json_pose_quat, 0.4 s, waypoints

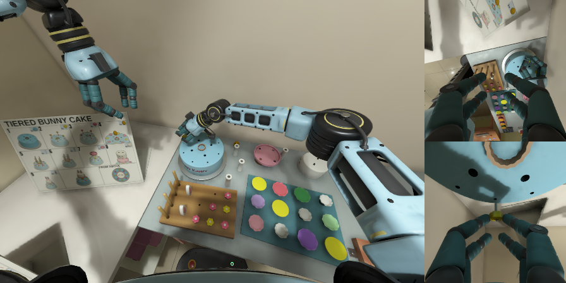R 567 124 143, 22 69 -69, -95 31 0, 18, tips 19 -15 131, 19 19 131, -19 13 130, -19 -14 130. L 443 233 362, -9 -16 -98, 89 -46 0, 29, tips 19 23 131, 19 -22 131, -19 -22 131, -19 23 131. Base. Camera 132 0 581, 66 -1 -75, -1 -100 0
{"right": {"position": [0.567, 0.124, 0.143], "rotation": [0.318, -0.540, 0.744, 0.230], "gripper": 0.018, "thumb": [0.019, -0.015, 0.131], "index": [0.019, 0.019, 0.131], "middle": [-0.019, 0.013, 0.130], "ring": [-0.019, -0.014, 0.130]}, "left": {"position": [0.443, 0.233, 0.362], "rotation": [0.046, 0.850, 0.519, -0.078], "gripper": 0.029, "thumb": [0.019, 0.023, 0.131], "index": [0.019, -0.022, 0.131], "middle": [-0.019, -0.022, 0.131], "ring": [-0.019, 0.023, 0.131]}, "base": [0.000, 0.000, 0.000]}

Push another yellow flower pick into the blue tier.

{"right": {"position": [0.568, 0.123, 0.130], "rotation": [0.323, -0.523, 0.753, 0.233], "gripper": 0.002, "thumb": [0.019, -0.012, 0.130], "index": [0.019, 0.014, 0.130], "middle": [-0.019, 0.011, 0.129], "ring": [-0.019, -0.012, 0.129]}, "left": {"index": [0.019, -0.023, 0.132], "middle": [-0.019, -0.023, 0.132]}}
